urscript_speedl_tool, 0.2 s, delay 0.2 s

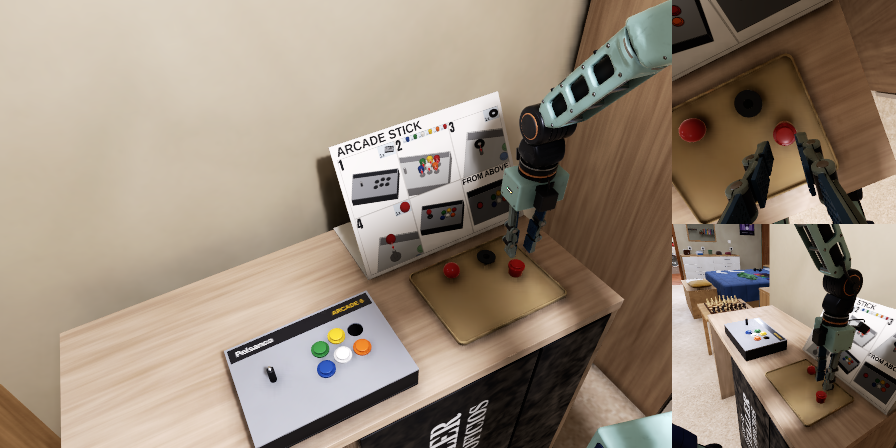R 304 724 694, 0 100 -1, 97 0 25, 30. Base. Camera 817, -7 67 74, 100 10 0

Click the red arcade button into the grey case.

speedl(in_tool([0.000, 0.000, 0.003, 0.00, 0.00, 0.00]), a=5)
rq_move(200)
set_base([0.000, 0.000, 0.00])
